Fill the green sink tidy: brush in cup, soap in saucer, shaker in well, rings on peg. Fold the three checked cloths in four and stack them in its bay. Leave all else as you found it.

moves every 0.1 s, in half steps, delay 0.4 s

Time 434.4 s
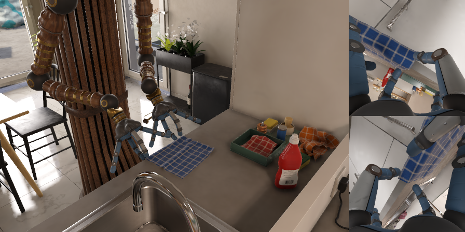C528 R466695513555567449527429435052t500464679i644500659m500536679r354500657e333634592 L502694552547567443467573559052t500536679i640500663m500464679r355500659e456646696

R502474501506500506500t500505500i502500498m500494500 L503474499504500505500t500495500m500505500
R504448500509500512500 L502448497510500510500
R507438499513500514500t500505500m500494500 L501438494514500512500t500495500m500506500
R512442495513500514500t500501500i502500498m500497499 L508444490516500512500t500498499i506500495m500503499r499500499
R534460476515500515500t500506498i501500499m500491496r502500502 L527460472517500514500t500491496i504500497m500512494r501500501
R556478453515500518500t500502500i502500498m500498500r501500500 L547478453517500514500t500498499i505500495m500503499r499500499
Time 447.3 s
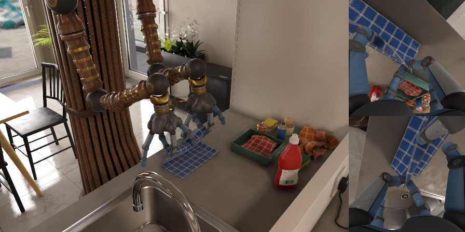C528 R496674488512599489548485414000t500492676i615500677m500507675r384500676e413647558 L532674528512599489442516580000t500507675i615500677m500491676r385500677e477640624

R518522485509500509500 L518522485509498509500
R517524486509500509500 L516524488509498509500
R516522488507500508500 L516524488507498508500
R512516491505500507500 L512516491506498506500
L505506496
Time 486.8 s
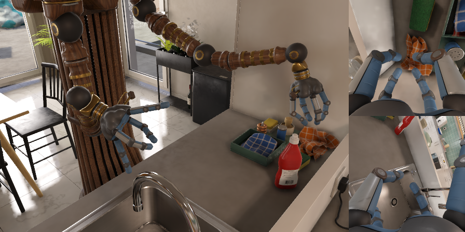C528 R480639456584547473478485404029t500475679i646500657m500524678r357500660e406678548 L643658518530591472405529492046t500533678i532500679m500467679r467500679e536612595

Re519516483 L498518503e505514498
R498500503e514512487 L498514503e504508500
Re509508491 L500512504e504502500
L500506504e504498500
R501498503
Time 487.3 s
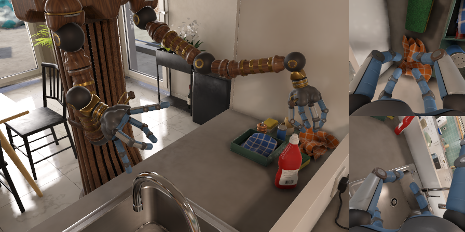C528 R480639456584547473478485404029t500475679i646500657m500524678r357500660e412685542 L643666518530591472405529492046t500533678i532500679m500467679r467500679e536620595

hold
hold
L500518500
L500536496
L500542496
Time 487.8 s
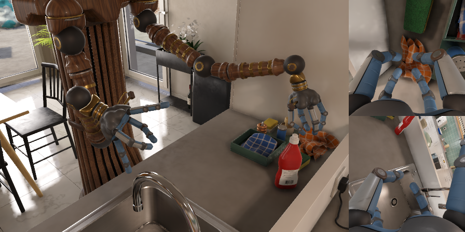C528 R480639456584547473478485404029t500475679i646500657m500524678r357500660e413686541 L643668518530591472405529492046t500533678i532500679m500467679r467500679e537622595

L500542496
L502542497500500500500
L502538497
L501526498
L499514502
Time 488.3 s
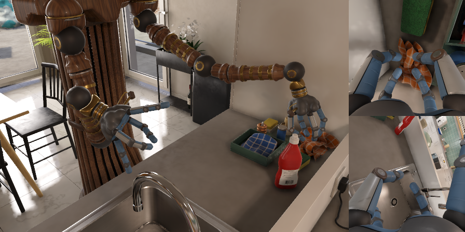C528 R480639456584547473478485404029t500475679i646500657m500524678r357500660e413686541 L644677516530591473405529492046t500533678i532500679m500467679r467500679e537622596

L498510503
L498512503
L501510503
L498510503
L498506503
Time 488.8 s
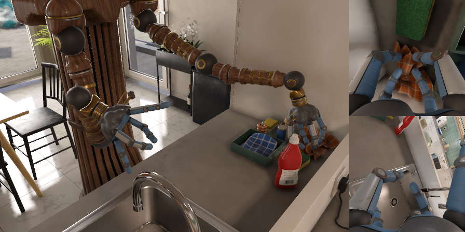C528 R480639456584547473478485404029t500475679i646500657m500524678r357500660e413686541 L644684515530592473405529492046t500533678i532500679m500467679r467500679e539620596

hold
L497498505
hold
hold
hold
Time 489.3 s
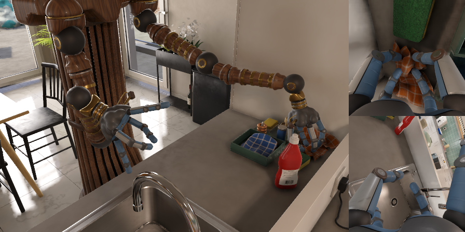C528 R480639456584547473478485404029t500475679i646500657m500524678r357500660e413686541 L645687515530591473405529492046t500533678i532500679m500467679r467500679e539619596

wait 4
Lt500495500i494500500m500505500r506500500
Lt500490500i489500500m500511500r511500500
Lt500489500i487500500m500512500r512500500
Lt500488500i487500499m500513499r513500499
Li494500499m500506499r506500499
Li495500500m500506500r506500500
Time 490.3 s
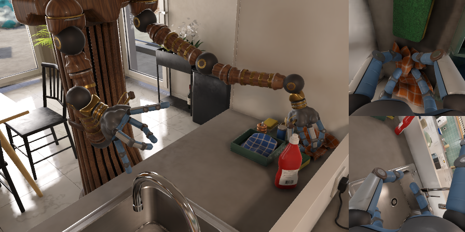C528 R480639456584547473478485404029t500475679i646500657m500524678r357500660e413686541 L645687515530591473405529492042t500530679i530500679m500469679r470500679e539619596

Lt500497498i494500497m500505497r506500497
Lt500490494i483500491m500516491r517500491
Lt500483490i474500484m500526484r526500484
Lt500483490i473500482m500527483r525500483
Lt500483490i473500482r525500484
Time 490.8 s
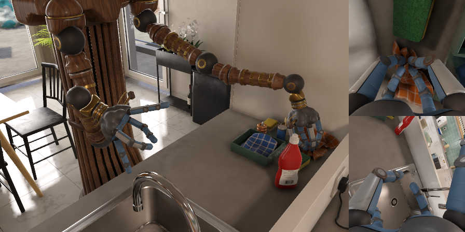C528 R480639456584547473478485404029t500475679i646500657m500524678r357500660e413686541 L645687515530591473405529492015t500517679i517500679m500482679r482500679e539619596

Lt500484490i474500482r524500484
Li475500483m500525484r523500484
Lt500485491i476500484m500524485r522500485
hold
Lt500484490i474500482m500525483r524500484
Lt500483490m500526483
Lr524500483
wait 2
L497488505i473500482
L497478505
L495474504
L496476503
L498476503
